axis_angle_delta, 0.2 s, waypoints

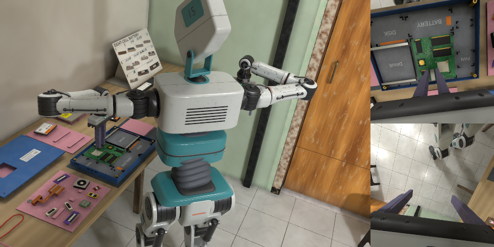R 304 -355 175, 0 0 -100, 54 84 0, 128. L 307 334 45, 0 0 -100, -72 69 0, 21. Base. Camera -1197 576 1094, 79 -34 -51, -33 -94 12

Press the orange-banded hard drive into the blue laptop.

right position: 0.0 0.0 0.1
left position: 1.2 1.3 2.4; rotation: -0.24 0.23 0.94 0.6
base: 0.0 0.0 0.0
